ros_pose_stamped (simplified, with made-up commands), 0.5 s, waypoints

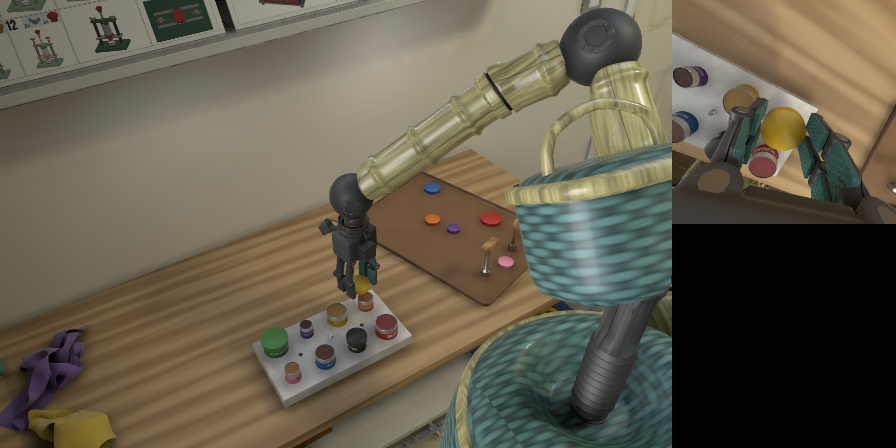R 608 82 108, 0 0 -100, 35 -94 0, 49. Camera -194 346 949, 75 -21 -63, -32 -94 -7
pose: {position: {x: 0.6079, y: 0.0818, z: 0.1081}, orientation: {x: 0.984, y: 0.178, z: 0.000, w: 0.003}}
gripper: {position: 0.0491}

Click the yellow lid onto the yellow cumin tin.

pose: {position: {x: 0.5859, y: 0.1422, z: 0.0952}, orientation: {x: 0.984, y: 0.177, z: 0.002, w: -0.002}}
gripper: {position: 0.0386}
